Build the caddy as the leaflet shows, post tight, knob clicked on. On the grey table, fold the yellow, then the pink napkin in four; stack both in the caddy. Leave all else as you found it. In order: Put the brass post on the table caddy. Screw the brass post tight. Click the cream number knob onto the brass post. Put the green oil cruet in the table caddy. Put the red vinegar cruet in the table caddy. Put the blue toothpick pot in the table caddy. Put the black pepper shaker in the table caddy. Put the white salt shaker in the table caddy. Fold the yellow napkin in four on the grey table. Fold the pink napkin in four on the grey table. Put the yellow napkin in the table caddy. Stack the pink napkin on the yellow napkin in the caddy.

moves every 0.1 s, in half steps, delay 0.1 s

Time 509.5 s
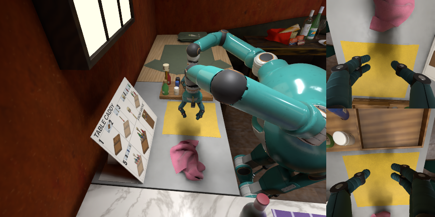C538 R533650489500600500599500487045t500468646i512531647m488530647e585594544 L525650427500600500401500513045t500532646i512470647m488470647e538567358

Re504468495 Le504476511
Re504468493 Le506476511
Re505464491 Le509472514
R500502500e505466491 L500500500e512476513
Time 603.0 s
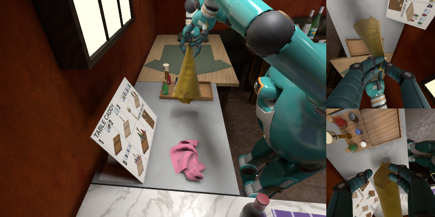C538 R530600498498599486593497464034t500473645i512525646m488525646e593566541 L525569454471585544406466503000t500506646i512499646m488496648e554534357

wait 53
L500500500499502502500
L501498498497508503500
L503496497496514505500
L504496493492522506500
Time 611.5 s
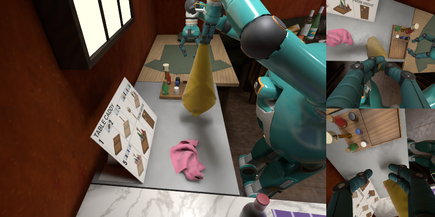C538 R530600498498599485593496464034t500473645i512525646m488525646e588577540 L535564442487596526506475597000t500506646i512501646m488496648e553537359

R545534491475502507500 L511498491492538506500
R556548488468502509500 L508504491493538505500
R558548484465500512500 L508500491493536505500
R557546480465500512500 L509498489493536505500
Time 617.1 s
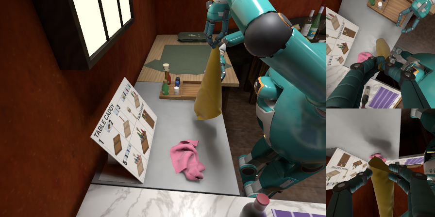C538 R561630478470557424593500463034t500473645i512525646m488525646e645591554 L543564432494599513595501532000t500506646i512501646m488496648e554535357

hold
hold
hold
hold
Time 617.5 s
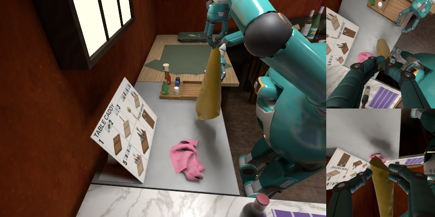C538 R561630478470557424593500463034t500473645i512525646m488525646e645591554 L543564432494599513595501532000t500506646i512501646m488496648e554535357

hold
hold
hold
hold
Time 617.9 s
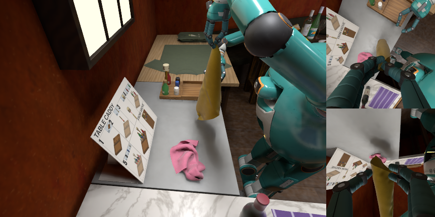C538 R561630478470557424593500463034t500473645i512525646m488525646e645591554 L543564432494599513595501532000t500506646i512501646m488496648e554535357

hold
hold
hold
hold
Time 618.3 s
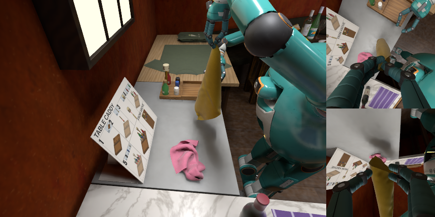C538 R561630478470557424593500463034t500473645i512525646m488525646e645591554 L543564432494599513595501532000t500506646i512501646m488496648e554535357

hold
hold
hold
hold
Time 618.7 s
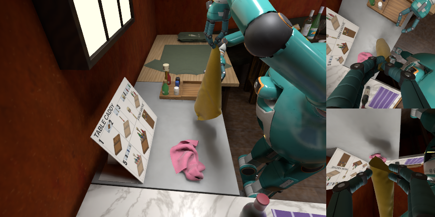C538 R561630478470557424593500463034t500473645i512525646m488525646e645591554 L543564432494599513595501532000t500506646i512501646m488496648e554535357

hold
hold
hold
hold
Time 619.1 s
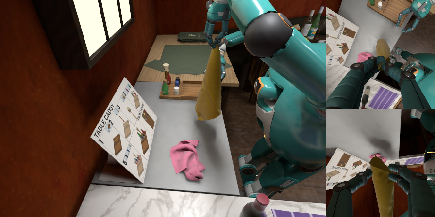C538 R561630478470557424593500463034t500473645i512525646m488525646e645591554 L543564432494599513595501532000t500506646i512501646m488496648e554535357

hold
hold
hold
L499500502500494500500
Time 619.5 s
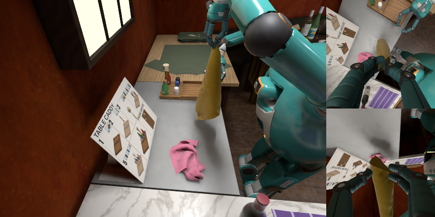C538 R561630478470557424593500463034t500473645i512525646m488525646e645591554 L543564432494599513595501532000t500506646i512501646m488496648e554535357

L497500500500484500500
L497500500500474500500
L496500499500468500500
L494498500500464500500
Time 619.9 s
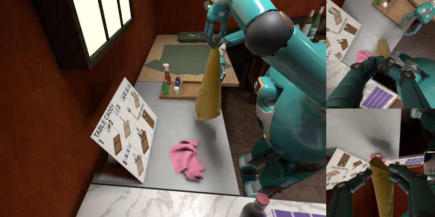C538 R561630478470557424593500463034t500473645i512525646m488525646e645591554 L542564433493599512589501545000t500506646i512501646m488496648e554535358

L494500500500462500500
L496500502499460502500
L494500500499460502500
L494500500500462500500
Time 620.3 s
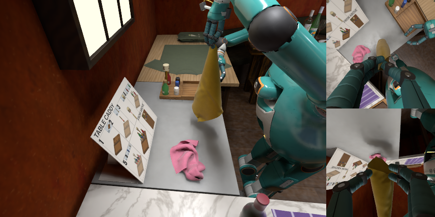C538 R561630478470557424593500463034t500473645i512525646m488525646e645591554 L541564433489599509572502569000t500506646i512500646m488496648e556532358

L493500502500462500500
L493500502500462500500
L494498500500462500500
L494500500500462500500
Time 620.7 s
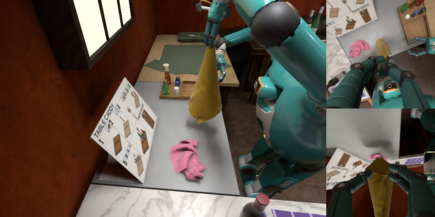C538 R561630478470557424593500463034t500473645i512525646m488525646e645591554 L540564433487599506550501587000t500506646i512500646m488496648e557531360

L494500500500462500500
L494500500500462500500
L494500500500462500500
L494500500499462502500e512488510
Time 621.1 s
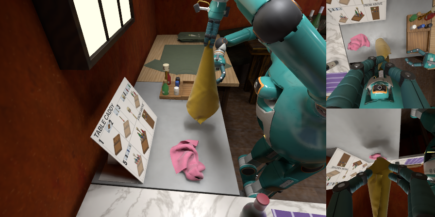C538 R561630478470557424593500463034t500473645i512525646m488525646e645591554 L538564433486599502523501597000t500506646i512500646m488496648e559529362

L493500499499460502500
L494498500500460500500
L494498500500462500500
L493502502500462500500
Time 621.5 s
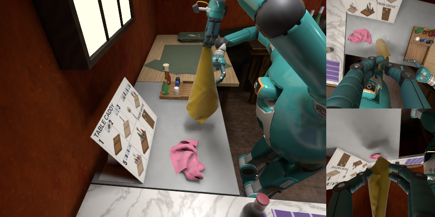C538 R561630478470557424593500463034t500473645i512525646m488525646e645591554 L537564433486599498493501600000t500506646i512500646m488496648e561527364

L493500502500462500500
L494500500500462500500
R497498500 L494500500500462500500
R487496491499504502500 L494500500500462500500
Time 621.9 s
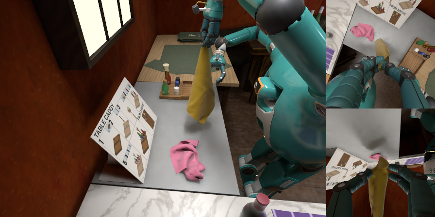C538 R561630478470557424593500463034t500473645i512525646m488525646e645591554 L536564433487599494465501594000t500506646i512500646m488496648e562526367

R475492483496510502500 L493500502500462500500
R467488480495512503500 L492500501500462500500
R463488479495514503500 L493500499500462500500
R463488479496514502500 L494500500500462500500
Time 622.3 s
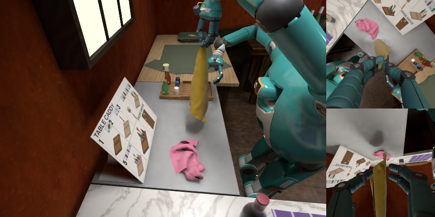C538 R555628474464555424590500457034t500473645i512525646m488525646e642589555 L534564433490599491440501580000t500506646i512500646m488496648e563526370

R464486477496514502500 L494500500500462500500e510492516
R463488476496514505500 L492500501500462500500
R462488477496514505500 L494500500500462500500
R463488479495514503500 L494502500500462500500
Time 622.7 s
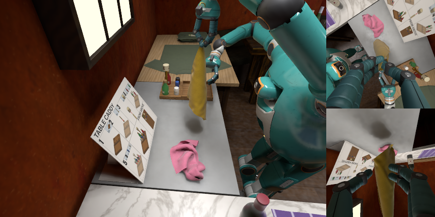C538 R546625469455551427585500448034t500473645i512525646m488525646e634585555 L533564433493599489420501559000t500506646i512500646m488496648e565525373

R463488479495514503500 L494498500499464502500
R466488478496514502500 L494498500500472500500
R472488481496512502500 L497500500500480500500
R481494489
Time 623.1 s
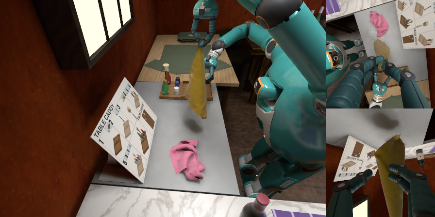C538 R538623465447548430580500440034t500473645i512525646m488525646e627586554 L532563433495599487408501539000t500506646i512500646m488496648e565525375

hold
R500500500 L499500502500500500500
hold
hold
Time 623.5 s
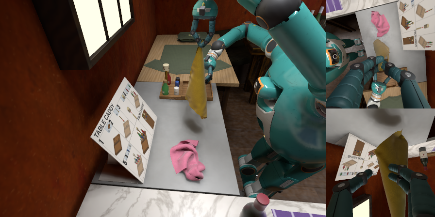C538 R537622464446547430579500438034t500473645i512525646m488525646e624587554 L532564433496599487407501536000t500506646i512499646m488496648e565525376

hold
hold
hold
hold
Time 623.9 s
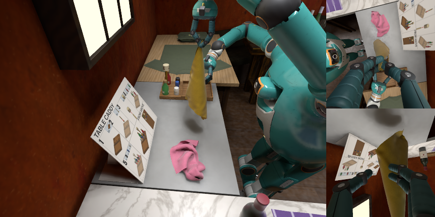C538 R537622464446547430579500438034t500473645i512525646m488525646e624587554 L532564433496599487407501536000t500506646i512500646m488496648e565525376

hold
hold
hold
hold
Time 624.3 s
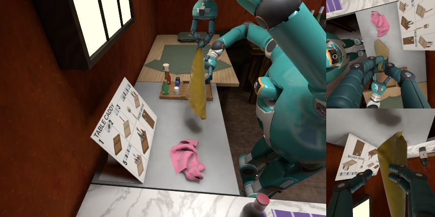C538 R537622464446547430579500438034t500473645i512525646m488525646e624587554 L532564433496599487407501536000t500506646i512500646m488496648e565525376

hold
hold
hold
hold
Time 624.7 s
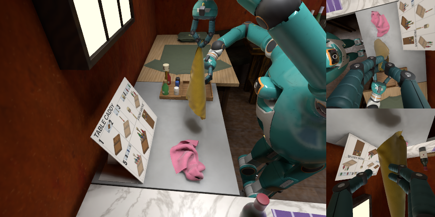C538 R537622464446547430579500438034t500473645i512525646m488525646e624587554 L532564433496599487407501536000t500506646i512500646m488496648e565525376

hold
hold
hold
hold
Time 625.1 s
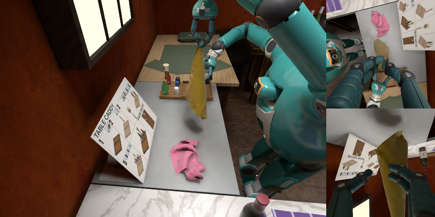C538 R537622464446547430579500438034t500473645i512525646m488525646e624587554 L532564433496599487407501536000t500506646i512500646m488496648e565525376

hold
hold
hold
hold
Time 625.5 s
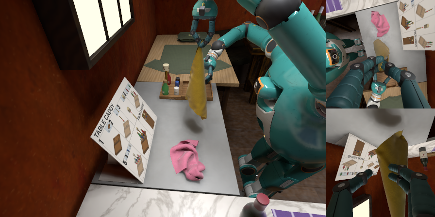C538 R537622464446547430579500438034t500473645i512525646m488525646e624587554 L532564433496599487407501536000t500506646i512500646m488496648e565525376

hold
hold
hold
hold
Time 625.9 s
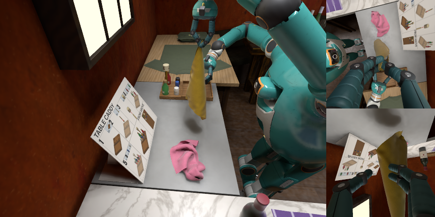C538 R537622464446547430579500438034t500473645i512525646m488525646e624587554 L532564433496599487407501536000t500506646i512500646m488496648e565525376

hold
hold
hold
hold
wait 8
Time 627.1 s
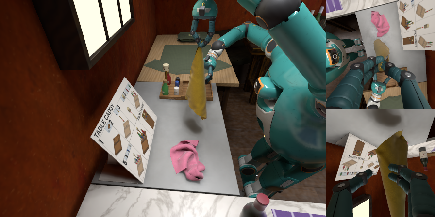C538 R537622464446547430579500438034t500473645i512525646m488525646e624587554 L532564433496599487407501536000t500506646i512499646m488496648e565525376

hold
hold
hold
hold
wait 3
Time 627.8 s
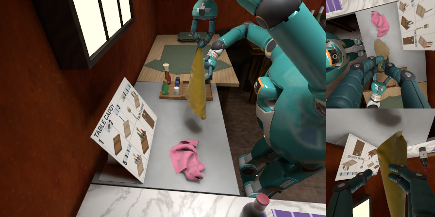C538 R537622464446547430579500438034t500473645i512525646m488525646e624587554 L532564433496599487407501536000t500506646i512499646m488496648e565525376

hold
hold
hold
hold
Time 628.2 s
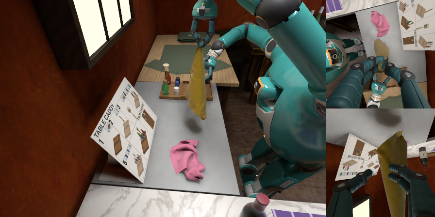C538 R537622464446547430579500438034t500473645i512525646m488525646e624587554 L532564433496599487407501536000t500506646i512499646m488496648e565525376

hold
hold
hold
hold
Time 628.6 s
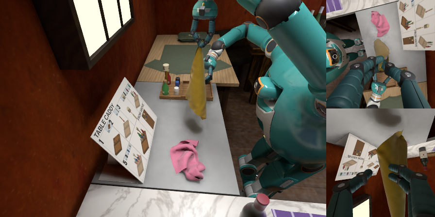C538 R537622464446547430579500438034t500473645i512525646m488525646e624587554 L532564433496599487407501536000t500506646i512499646m488496648e565525376

hold
hold
hold
hold
hold
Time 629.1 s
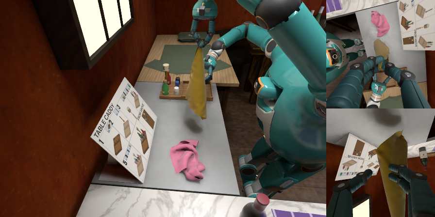C538 R537622464446547430579500438034t500473645i512525646m488525646e624587554 L532564433496599487407501536000t500506646i512499646m488496648e565525376

hold
hold
hold
hold
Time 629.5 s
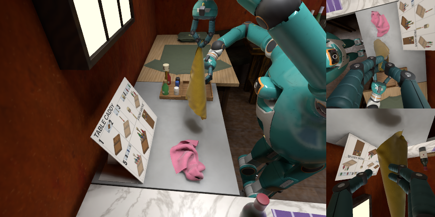C538 R537622464446547430579500438034t500473645i512525646m488525646e624587554 L532564433496599487407501536000t500506646i512499646m488496648e565525376

hold
hold
hold
hold
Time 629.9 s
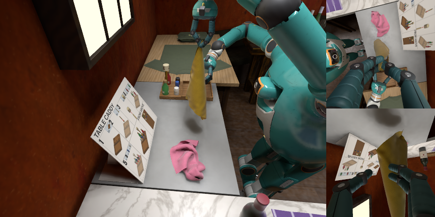C538 R537622464446547430579500438034t500473645i512525646m488525646e624587554 L532564433496599487407501536000t500506646i512499646m488496648e565525376

hold
hold
hold
hold
hold
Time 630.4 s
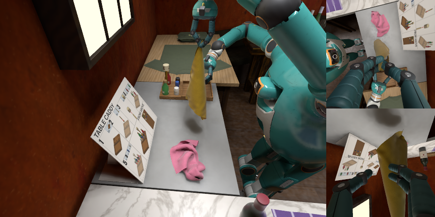C538 R537622464446547430579500438034t500473645i512525646m488525646e624587554 L532564433496599487407501536000t500506646i512499646m488496648e565525376

hold
hold
hold
hold
hold
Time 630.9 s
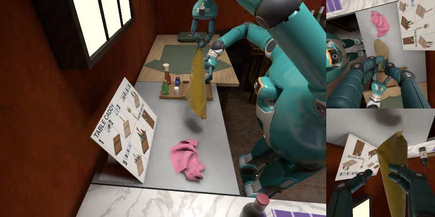C538 R537622464446547430579500438034t500473645i512525646m488525646e624587554 L532564433496599487407501536000t500506646i512499646m488496648e565525376

hold
hold
hold
hold
